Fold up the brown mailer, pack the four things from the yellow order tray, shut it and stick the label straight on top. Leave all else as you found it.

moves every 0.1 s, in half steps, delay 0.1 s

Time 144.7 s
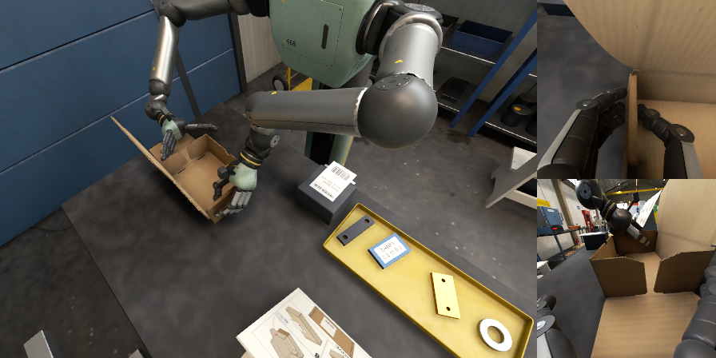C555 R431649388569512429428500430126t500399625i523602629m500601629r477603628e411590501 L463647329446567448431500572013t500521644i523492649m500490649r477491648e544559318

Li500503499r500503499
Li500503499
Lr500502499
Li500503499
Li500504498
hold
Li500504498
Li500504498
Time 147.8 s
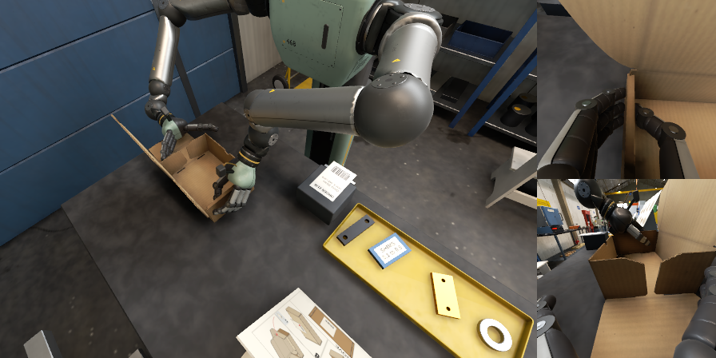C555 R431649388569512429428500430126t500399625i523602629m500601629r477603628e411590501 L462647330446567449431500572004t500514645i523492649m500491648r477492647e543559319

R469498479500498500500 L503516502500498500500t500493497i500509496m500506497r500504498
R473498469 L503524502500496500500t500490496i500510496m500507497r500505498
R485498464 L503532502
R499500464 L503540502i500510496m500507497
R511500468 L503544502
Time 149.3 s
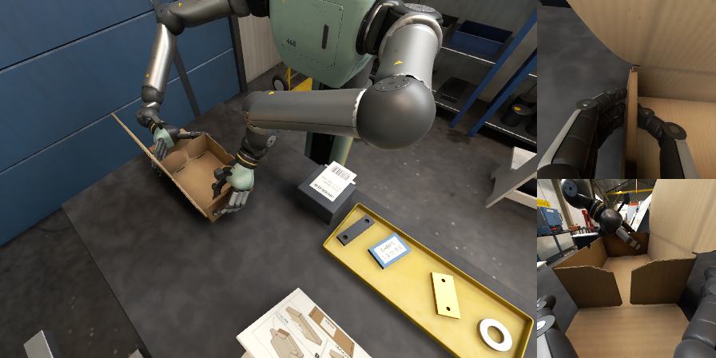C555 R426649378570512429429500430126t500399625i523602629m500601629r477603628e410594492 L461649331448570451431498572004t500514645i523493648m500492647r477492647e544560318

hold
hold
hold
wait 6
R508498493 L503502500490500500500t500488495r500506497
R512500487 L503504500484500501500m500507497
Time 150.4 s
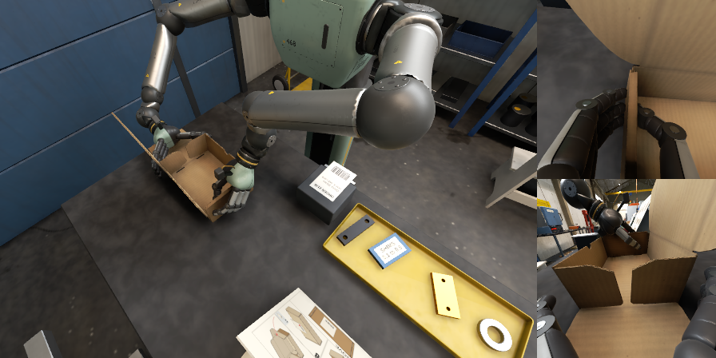C555 R426649378570512429429500430126t500399625i523602629m500601629r477603628e410594492 L461648330448570451430499572004t500514645i523493648m500492647r477492647e544560318

R515500486500502500500 L502510501487500500500i500510496
R513498490 L501518498t500487495r500505498
R509498492 L501524498i500511495m500508497
R506500495 L503526500
R502500497 L503526500
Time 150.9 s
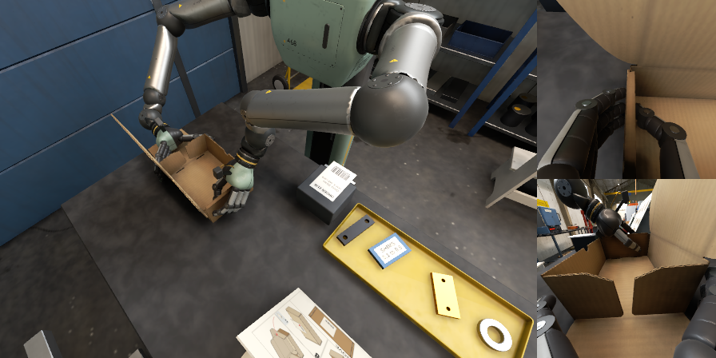C555 R429649375569512429428500430126t500399625i523602629m500601629r477603628e410594491 L461649330449570449431503573004t500514645i523492649m500492647r477493646e541560319

R501498498
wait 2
Rt500501501i500498501m500498501r500498501
Rt500504504i500494504m500494504r500494504
Rt500507508i500491506m500491506r500490506
Rt500510509i500498501m500494503r500494503
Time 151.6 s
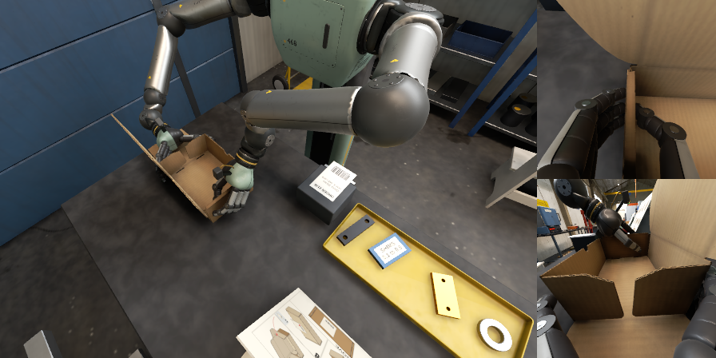C555 R429649375569512429428500430126t500400627i523598631m500597632r477599631e410595490 L461649330449570450431502573004t500514645i523492648m500492647r477493647e542560319

Rt500505504i500501499m500495502r500495503
Rt500505504m500501499r500495503
Rt500503502i500497502m500500501r500499501
Rt500506504i500495503m500499501r500499501
Rt500507505i500494504m500495503r500498501
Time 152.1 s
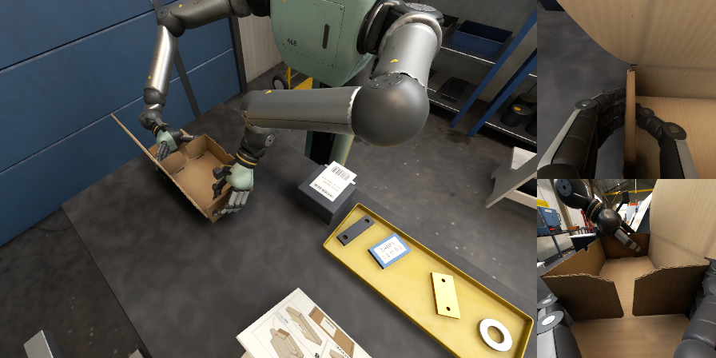C555 R429649375569512429428500430126t500406633i523597632m500594634r477591635e410595490 L461649330449570450431502573004t500514645i523492648m500492647r477493647e542560319

hold
Rt500507505i500494504m500495503
Rr500498501
Rt500507504
hold
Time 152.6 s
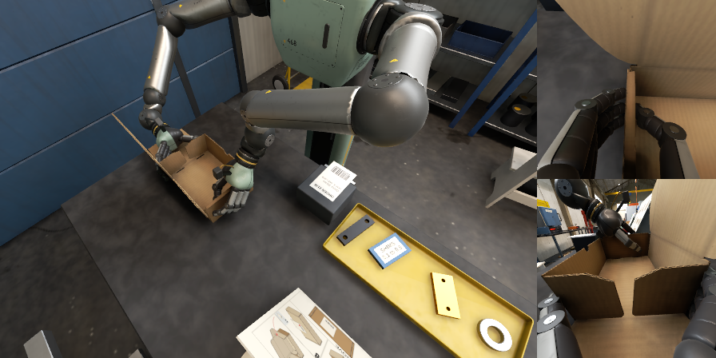C555 R429649375569512429428500430126t500407634i523595633m500592635r477590636e410595490 L461649331449570450431503573004t500514645i523492648m500492647r477493647e542560319

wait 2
L503528500
L503532500t500489496m500507497
Li500511496
Rt500505503i500494504m500495503r500498501 L503532500
hold
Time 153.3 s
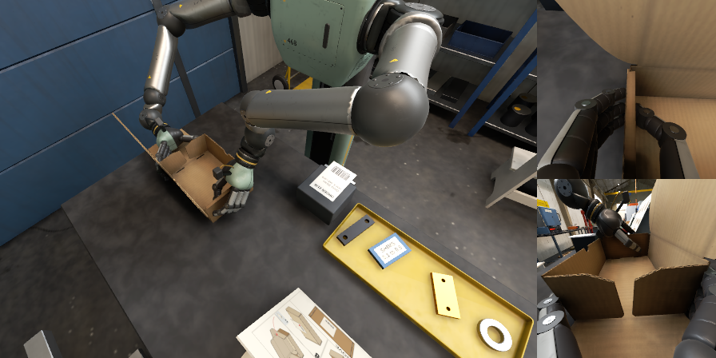C555 R429649375569512429428500430126t500408634i523595633m500592635r477590636e410595490 L461649331449570450431503573004t500514645i523492648m500492647r477493647e542560319

Li500510496
Rt500507504i500493504m500494503r500497502
Rt500513508i500490506m500491505r500493504
R501500498t500517509i500488507m500489506r500491505
Ri500490506
Rt500516508r500491504
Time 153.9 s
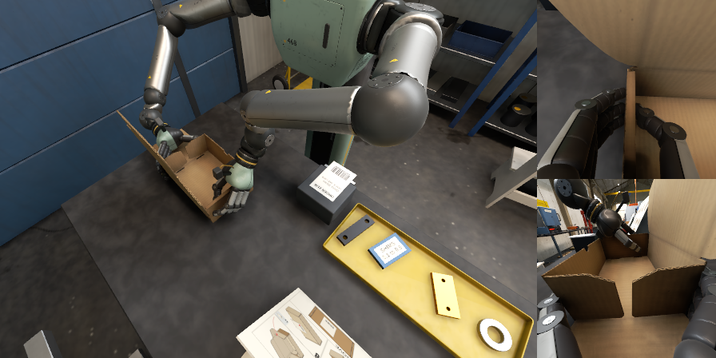C555 R429649375569512428428500431126t500410635i523591635m500589636r477588637e410595490 L461649331449570450431503573004t500514645i523492648m500492647r477493647e541560319

Rm500492504r500491504
Rm500492504
hold
Ri500496502r500491505
hold
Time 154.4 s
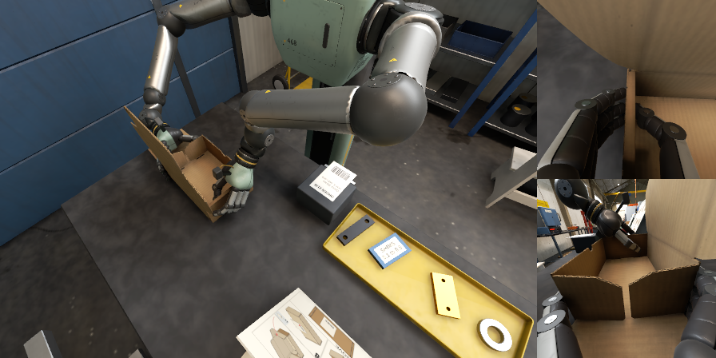C555 R429649375569512429428500430126t500414637i523588637m500586638r477586638e410595490 L461649331450570449431503572004t500514645i523492648m500492647r477493647e541560320

hold
Rm500492504r500489505
Rt500506503i500499501m500496502r500495503 L503528500t500495498i500505498m500503499r500502499
Rt500501500i500501500m500501500r500501500 L503522500t500499500i500501500m500501500r500501500
Rt500499500 L503516500t500501500i500499500m500499500r500499500
Rt500499499i500500499m500501499r500500499 L503506500
Ri500501499r500500499 L503500500t500501500i500499500m500499500r500499500
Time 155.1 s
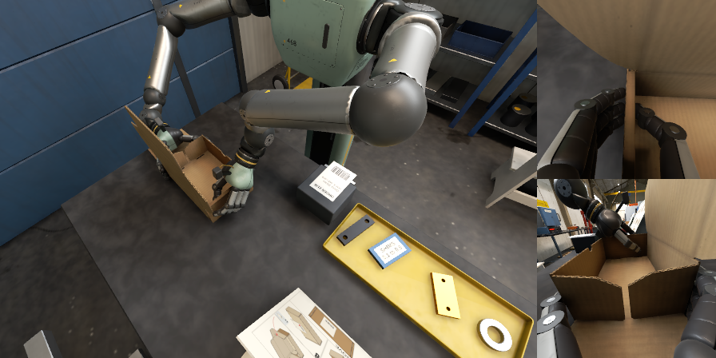C555 R429649375569512428428500431126t500413636i523589637m500587637r477587638e410595491 L461649331450570450431503573006t500515646i523491649m500491647r477492647e541560320

Rt500500499m500501499r500501499 L503496500t500501500r500499500
Rt500496497i500506497m500506497r500506497 L503494500t500505499i500496499m500495499r500495499
Rt500488491i500511494m500512494r500513493 Lt500509499i500491498m500491499r500491500
Rt500487490i500511493m500512493r500512492 Lt500511499i500488498m500488499r500488500
Rt500491493r500508495 Li500489499m500489500r500489500
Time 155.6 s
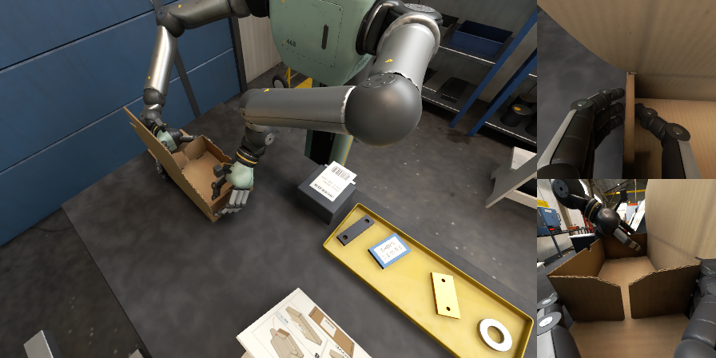C555 R429649375569512429428500430126t500407632i523595634m500594634r477594634e410595491 L461648330449568447431504572016t500520645i523486648m500487647r477487646e540560320

Rr500504497 Lt500504500m500493500r500493500
Ri500502498 Lt500501500i500497500
Rt500499499m500501499 Lt500498500
R504500501m500501499
Ri500503498
hold
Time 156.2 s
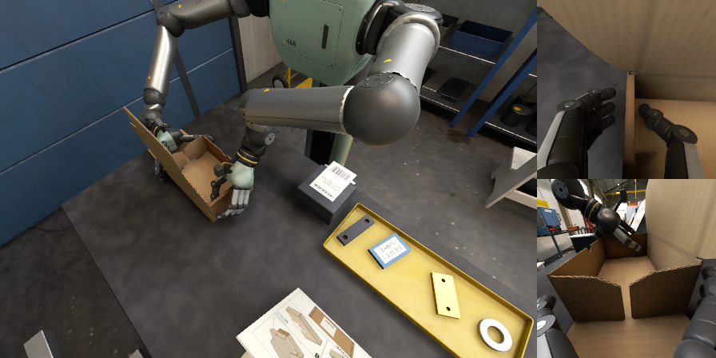C555 R429649375569512429428500430126t500398625i523599630m500601629r477602629e410595491 L461648330448567447431504572032t500526645i523476647m500476646r477476647e540560320

hold
R488500516t500503503i500494504m500496503r500496503 L502498501501498506500t500497500i500504500m500503500r500503500
R475498533t500506506i500490506m500492505r500492505 L499496502502496507500t500493500i500508500m500507500r500507500
R472496557t500509509i500488508m500489507r500489507 L499496502501498506500t500491500i500510500m500510500r500510500
R479492574t500511510i500488508m500488508r500488508 Lt500489500i500506500m500511500r500510500
R485476582t500513509i500489507m500489507r500489507e506466558 L503500500t500495500i500506500m500505500r500505500
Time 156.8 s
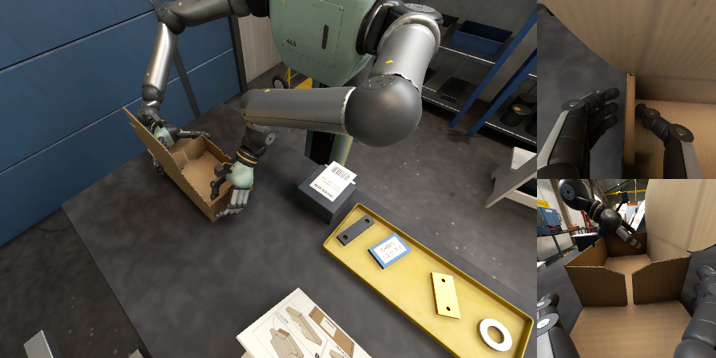C555 R425649382569512429428500431126t500402630i523593634m500594634r477595633e410593496 L461647330447567447430501571021t500521645i523483647m500482647r477482647e540560320

R492454574498498506500t500513509i500490506m500490506r500490506 Lt500495500m500504500r500504500
R496442552479490537500t500513508i500490506m500490506r500490506 L503502500t500498499i500502499m500501499r500501499
R499438532460482570500t500511507i500490506m500490506r500490506 L503504500t500495498i500502499m500502499r500502499
R499440522454476583500t500512505i500489504m500489505r500490505 L504504498t500493496i500503498m500503498r500503498
R499442522452472586500t500511503i500489503m500489503r500490504 Lt500493497m500502499
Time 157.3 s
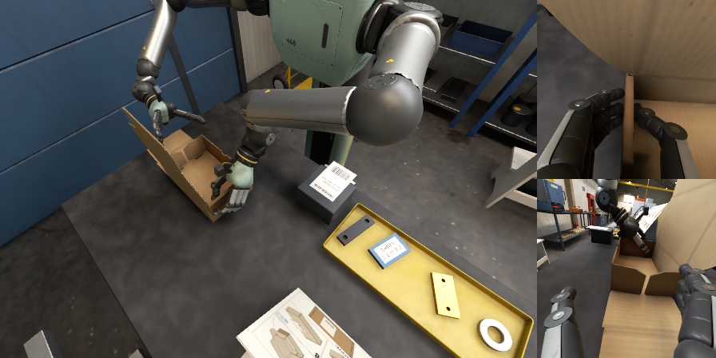C555 R422638399569520430436471429126t500419642i523578644m500579644r477579643e412579511 L460648331447566447430501571008t500515645i523488646m500488646r477489646e541560320

R497446520452468586500i500490501m500490501r500490502 L505502496t500493497i500503499m500503499r500503499
R498452519453464585500t500503500i500490500m500490500r500490501 L509502494
R499456514455458582500t500502500i500490500m500490500r500490500 L513502490
R500460513459454580500t500504500i500490500m500490500r500490500 L515502486t500494498r500502500
R500464510459448580500t500507500i500490500m500490500r500490500 L515502486
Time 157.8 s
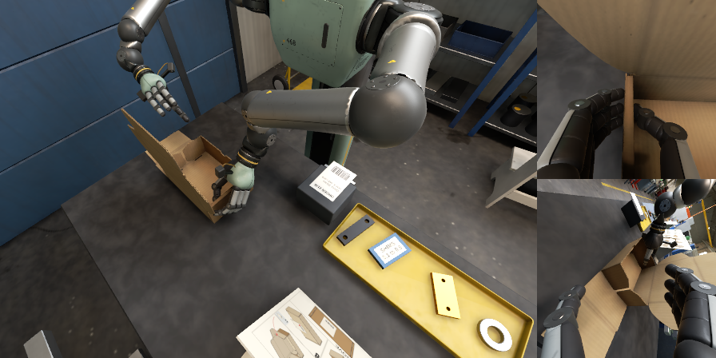C555 R421625404563544436506415447114t500430645i523561647m500561647r477563647e415568518 L461648330447567447430501571006t500513644i523489646m500489645r477490645e542560319

R498468509460444575500t500510500i500490500m500489500r500489500 L514502488
R497472508462440574500t500511500i500496500m500496500r500491500 L514502488
R498476506464436573500t500510500i500496500m500496500r500496500e495460481 L514502488
R499482504467432570500t500510500r500497500 L513502490
R499486502469430567500t500503500i500500499m500499500r500500499 L510504493
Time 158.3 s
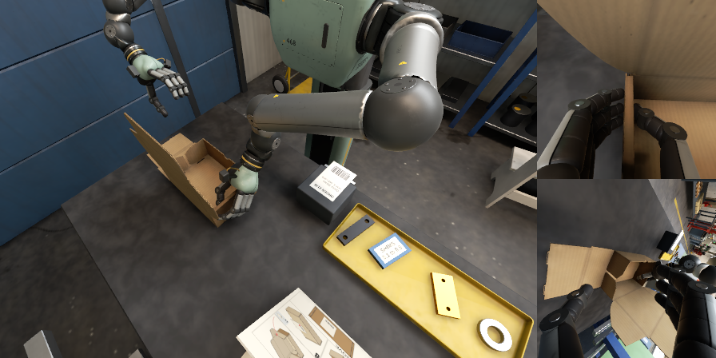C555 R419617407554566447578438502090t500442646i523550647m500550647r477549647e415559516 L464648327447567447429501571006t500513644i523489646m500489645r477490646e546560317

R500490500470426565500t500502500i500497500m500497500r500496500 L508510496
R498494499474422563500t500500499i500499500m500499500r500499500 L506516499
R498500496478420559500t500504499 L506522499
R498504493480420555500t500503500i500499500m500499500r500499500 L507528498
R496510492483416552500t500506500i500498500m500497500r500497500e494474455
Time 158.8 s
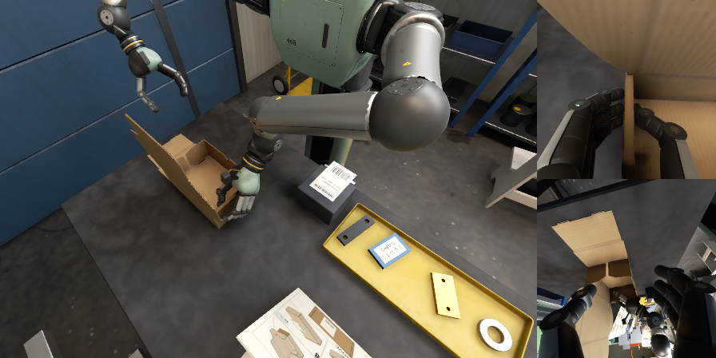C555 R418615408541582460577492564083t500446645i523547647m500548647r477547647e414549508 L465648326447567447429500571006t500513644i523489646m500490645r477490646e548560317

R497514490487412550500t500501500i500501500m500500499r500501500e493476450
R497518488491410546500t500502500i500501500m500501500r500501500e497468445
R498520486493408542500e501464443
R498526483495406539500e503464437
R498534483499410534500e498482436 L505522496
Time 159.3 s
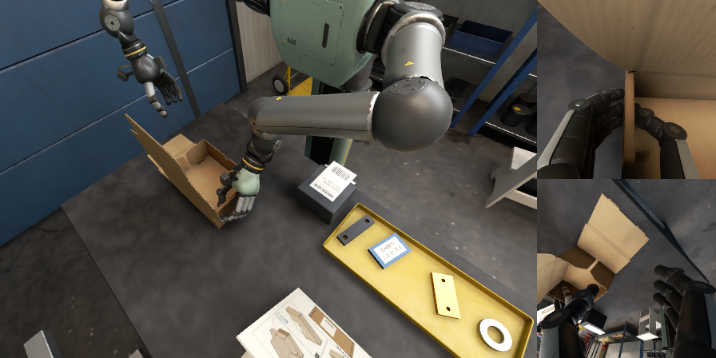C555 R416620406523595478490524596079t500450645i523547647m500547647r477547647e413541494 L465649326449569449430500571006t500513644i523489646m500490645r477490646e548560317

R498550486501424528500e494502442
R498568489501442521500e491518453
R500590493500466513500e483546467
R502600497501486506500e480558477
R501562498
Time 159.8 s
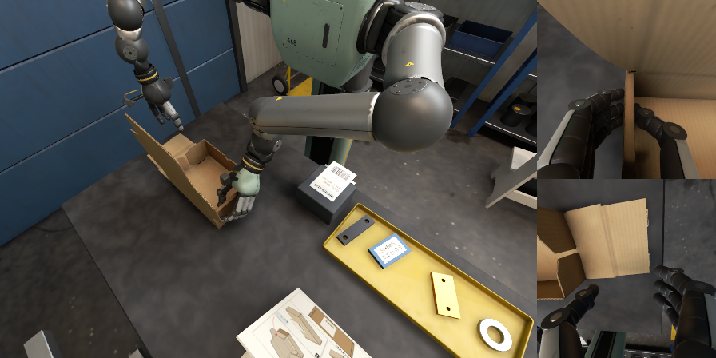C555 R415637403510599490431514571079t500451645i523547647m500548647r477547647e410543480 L465649326449569449430500571006t500513644i523489646m500490645r477490646e548560317

R503520500
hold
hold
hold
hold
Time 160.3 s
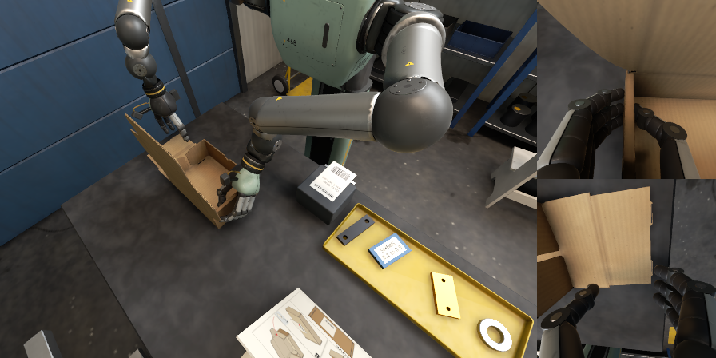C555 R415645403510599490430514570079t500451645i523547647m500548647r477547647e409548479 L465649326449569449430500571006t500513644i523489646m500490645r477490646e548560317

R500498497
hold
R501498496
hold
hold
hold
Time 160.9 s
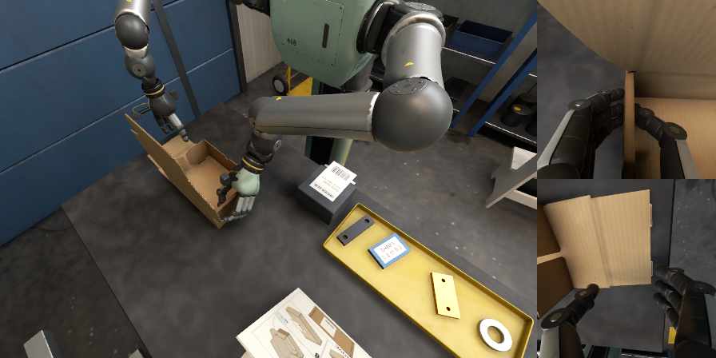C555 R415645403510599490430514570079t500451645i523547647m500548647r477547647e409548479 L465649326449569449430500571006t500513644i523489646m500490645r477490646e548560317

R488506489500496500500
R477514480500492500500
R484518485500494500500
R496522495
R506526495
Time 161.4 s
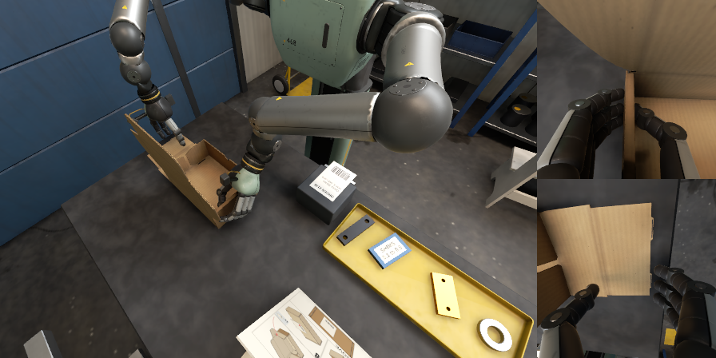C555 R411648400510599491428514568079t500451645i523547647m500548647r477547647e409549476 L465649326449569449430500571006t500513644i523489646m500490645r477490646e548560317

R512528491
R515518486
R518510483
R519508485
R519508485m500495501
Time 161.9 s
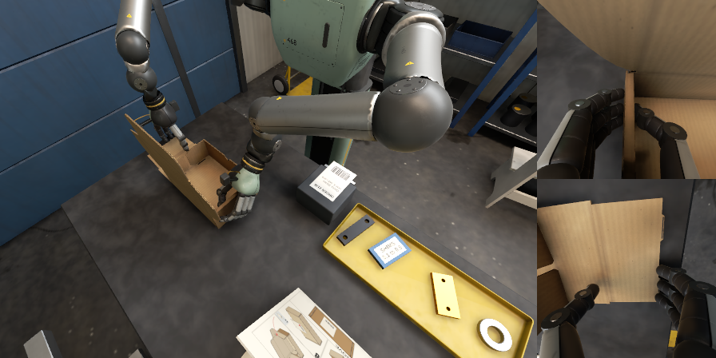C555 R414652398509599491428512568084t500451645i523551646m500553646r477551646e408551472 L465649326449569449430500571006t500513644i523489646m500490645r477490646e548560317

R517508488i500495501m500492501r500495501
R513508490i500493501m500490501r500492501
R512506491i500492501m500488501r500489501
R510502493i500491501m500486501r500488500
R510500493i500490501m500485501r500486500
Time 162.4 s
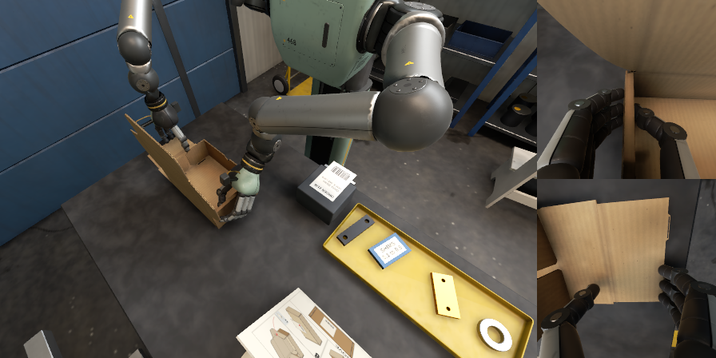C555 R415652397508599492428511568086t500451645i523552646m500555646r477555646e409550470 L465649326449569449430500571006t500513644i523489646m500489645r477490646e548560316

R512496491i500490501m500484501r500485500
R513490490i500489501m500483500r500484500
R514484488m500482500r500484500
R512476487i500489501m500482500r500483500
R514470485i500489500m500481500r500483500
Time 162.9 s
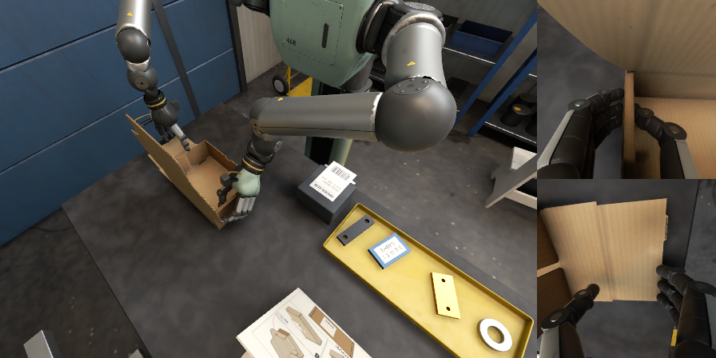C555 R415650397509599492428512568083t500451645i523550647m500552647r477552646e409550471 L465649326448569449430500571006t500513644i523489646m500489646r477489646e550560316

R515468484r500482500
R517468481m500480499r500482499
R523468477i500489499m500480499r500482499e506484492
R527470475m500480499r500481499e507482490
R529474472m500480499
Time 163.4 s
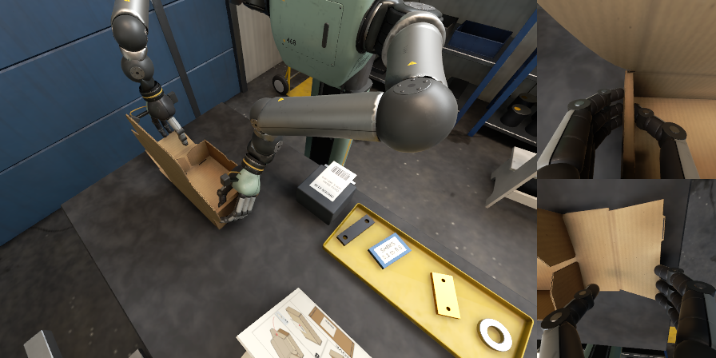C555 R417642396508599492428511569082t500451645i523543647m500551646r477550646e410545471 L465649326448569450430500572006t500512644i523488646m500489646r477489646e550560316

R524480475i500504500m500479499r500480499
R491494506i500508501m500478499
R457512537i500508500r500481499
R448532546
R461542538i500502500m500506501r500507501
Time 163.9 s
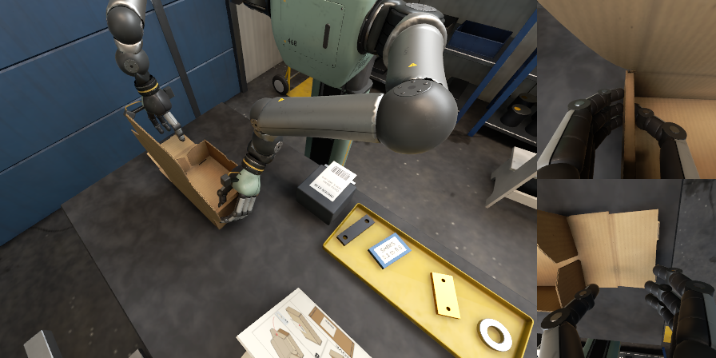C555 R413640398509599491428513568063t500451645i523546647m500532646r477533645e410544473 L465649326448569450430500571006t500513644i523489646m500489646r477489646e549560316

R486548515m500515501r500514501
R504554498m500515501r500514501e489538494
R510538490m500510500r500509500e491534488
R509522494
R505508496
